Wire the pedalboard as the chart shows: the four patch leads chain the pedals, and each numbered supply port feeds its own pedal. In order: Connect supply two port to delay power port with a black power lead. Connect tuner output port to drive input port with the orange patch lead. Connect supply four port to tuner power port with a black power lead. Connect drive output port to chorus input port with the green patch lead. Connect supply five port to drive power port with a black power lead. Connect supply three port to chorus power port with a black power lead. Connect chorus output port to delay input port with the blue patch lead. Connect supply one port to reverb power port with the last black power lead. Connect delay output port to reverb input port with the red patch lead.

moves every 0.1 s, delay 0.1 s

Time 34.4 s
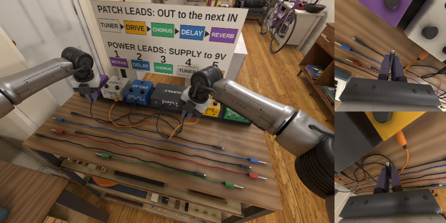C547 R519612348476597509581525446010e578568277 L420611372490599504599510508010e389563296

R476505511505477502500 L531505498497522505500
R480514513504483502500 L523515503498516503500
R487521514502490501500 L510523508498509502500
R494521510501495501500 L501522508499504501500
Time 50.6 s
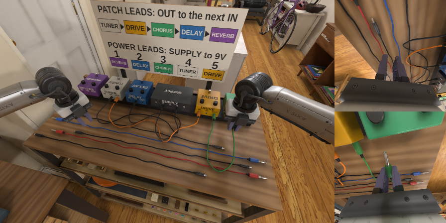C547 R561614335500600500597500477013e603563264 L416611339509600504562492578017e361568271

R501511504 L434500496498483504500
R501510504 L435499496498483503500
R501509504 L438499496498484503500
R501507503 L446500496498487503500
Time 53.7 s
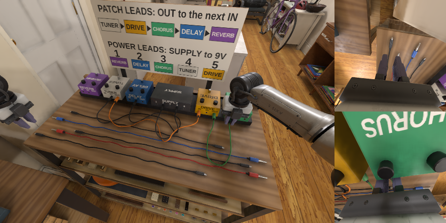C547 R564621347500600501597500476013e593569271 L371611336500600500527500596017e352572257

R500500500501500499500
hold
hold
hold
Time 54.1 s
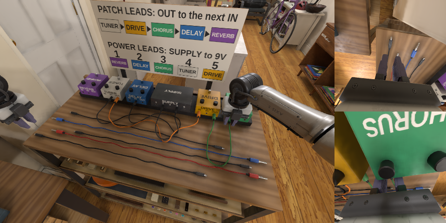C547 R564621347501600501597499476020e594569271 L371611336500600500527500596017e352572257

hold
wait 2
R499489496 L502500503e502496502
R498479492500502500497 L505500507e504494507
R495475487500510500500 L509499511
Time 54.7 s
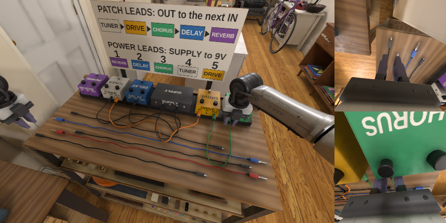C547 R564620346501600501597499476020e594568270 L371611337500600500527500596017e352571257

R491480484500520501500 L512500514500501500500
R489487484500527501500 L514500518
R489495485499530501500 L516500522500501500500
R489500486499531500500e504491495 L518500525500501500500
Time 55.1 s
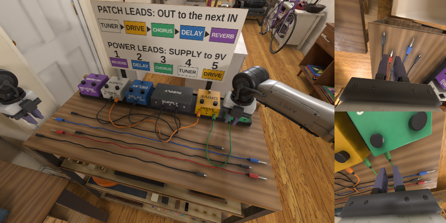C547 R560611339501600502586500448017e599562267 L376611343500600500528500596017e357569266

R489500487499531500500e503492496 L519500526500502500500
R489500487500531500500 L520500526500502500500
R489500486500531501500 L519500525
R489500486500531501500 L518500523500501500500
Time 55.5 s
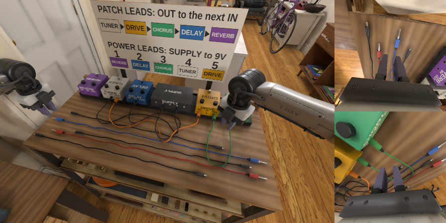C547 R556611334501600501559500419017e600560266 L383611353500600500530500596017e363568274

R489500486500532501500 L516500520
R489500487500532500500 L513500517501501500500
R489500487499531500500 L511500515501501500500
R489500487499530501500 L509500512500501500500
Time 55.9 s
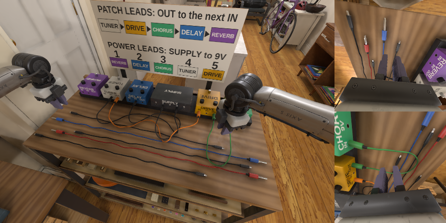C547 R551611329501600501517500401017e601558264 L390611362500600500531500595017e371567282

R491500488500527501500e502493497 L507500510500501500500
R494500491500521500500 L505500507
R495499494500513500500 L504500504
R497500497500507500500 L501500502
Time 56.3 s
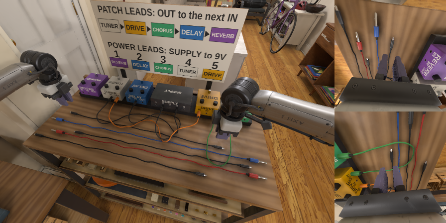C547 R548611324500600500479500402017e602555264 L393611366500600500532500595017e375567286

L500500501
hold
R500500500
hold
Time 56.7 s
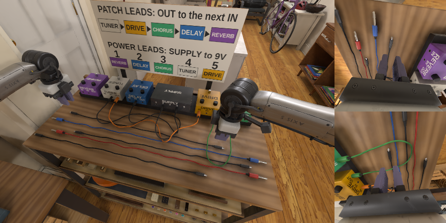C547 R547611323500600500473500404017e602555263 L393611366500600500532500595017e376567287

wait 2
R500512500 L500512500
R500524500 L500524500500499500500
R500534499 L500534500e500510500
R500535499 L500535500500499500500e501508501
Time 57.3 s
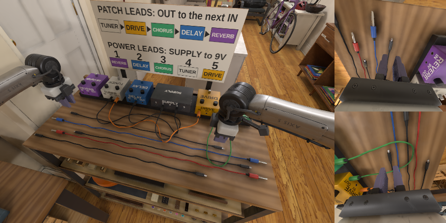C547 R547616323500600500473500404017e602558264 L393616366500600500532500595017e376569287

R500530500 L500530500e501508501
R501522500 L500522500e501508502
R501515500 L500515501e501507501
R500511500 L500510500
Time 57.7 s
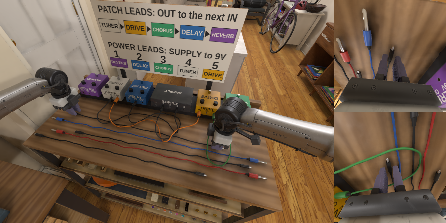C547 R547629323500600500473500404017e602565265 L393629367500600500531500595017e376573288

L500505500
hold
hold
R500500500500500500483 L500500500500500500483
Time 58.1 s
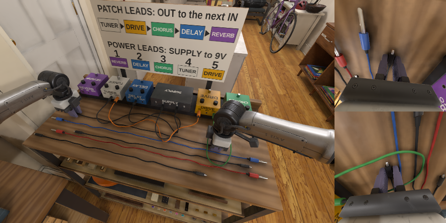C547 R547631323500600500473500404017e602565265 L393631367500600500531500595017e376573288

hold
hold
hold
hold
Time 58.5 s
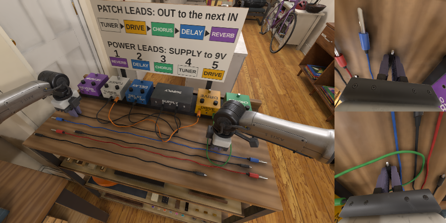C547 R547631323500600500473500404010e602565265 L393631367500600500531500595010e376573288

hold
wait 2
R499490501500499500500 L503489500
R497477503500498500500 L505477500500502500500
R495462507501495501500 L509462500501505499500
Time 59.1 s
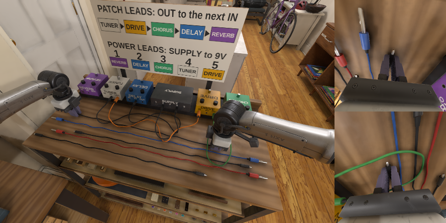C547 R547630323500600500474500404010e602565265 L394630366500600500531500595009e376573288

R495455510501491501500e494477500 L514455500501509498500
R497464516502483502500 L519464502501516497500
R500479522504476502500 L525480504502524496500
R502493522505473503500 L535493502503527496500
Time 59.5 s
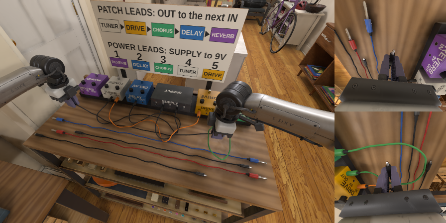C547 R545614327498600502488502401010e600558266 L399614367503600501543498590009e376567287

R502497519505473503500 L545498499503527495500
R501501513504476502500 L554500495502524496500
R499500508504479502500 L560500492501520496500
R498500506503481502500 L563499490502518496500
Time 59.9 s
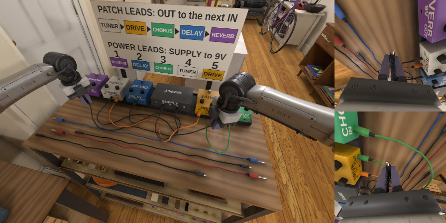C547 R546612335493600506525508403010e598560267 L417612367509600503573491567009e380567290

R499499506503482502500 L564500489502518496500e520497514
R499500505503482502500 L564500489502518497500
R498500505503481502500 L564499490501518497500
R498500505503481501500 L564499489501519496500
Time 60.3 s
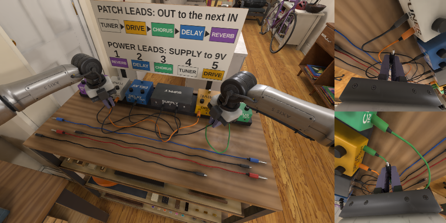C547 R545612338488599508550513414010e598562267 L443612362515599502588486546009e388566296

R498499505504482501500 L563500489502519496500
R498499505504482502500 L563500489502518497500
R498500505503482502500 L563500489502518497500e538498515
R498500505503482502500 L564499490502518496500
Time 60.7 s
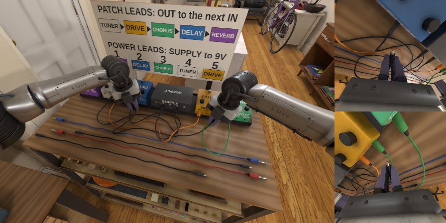C547 R544612340484598509571518432010e598565268 L470612358519598500596481520009e401567302

R498499505503482502500 L562499490502518496500
R498499505503482502500 L557500490501516497500
R498500504502484501500 L552501491501514498500
R496503505502485501500 L546502493501511498500
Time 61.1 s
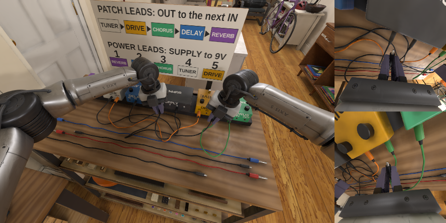C547 R543611342478597508587523456010e596567269 L498612353524597496597476492009e423568308

R494506506502486502500 L541505495502509498500
R494514509502489501500 L531514500501507498500
R495521511502492501500 L521522505501505499500
R496521510501495500500e488509507 L512521506500503499500
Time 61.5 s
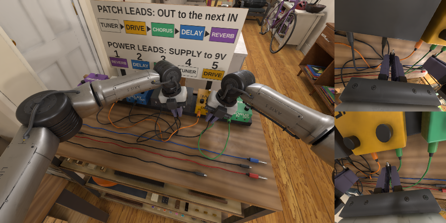C547 R541614344475597507592526472010e594570271 L513614351525597494595474481009e433570309

R497514507 L506514504500502499500
R498507504501499500500 L503507503
R500504501
R500501500 L500501500
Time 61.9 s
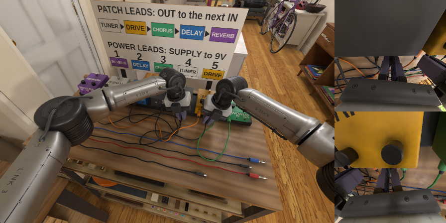C547 R540621348474596507594526477010e590573272 L517621353526596493594473477009e438574309

hold
hold
hold
hold
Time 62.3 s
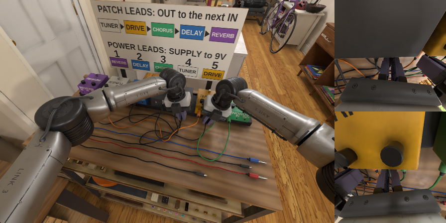C547 R540621348474596507594526477010e590573272 L517621353526596493594473477009e438574309

R500500503 L501500503
R501499506 L501500506
R501499507 L502500507501501501500
R502498507 L502499508
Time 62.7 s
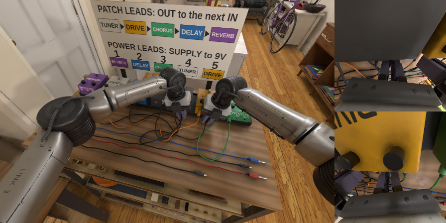C547 R540621349474596507594526477010e589573273 L517621355526596493594473477009e439574309

R502499508 L502498508501500500500
R502497510502500500500 L502497510
R503497511 L502497511
R503497512 L503497512
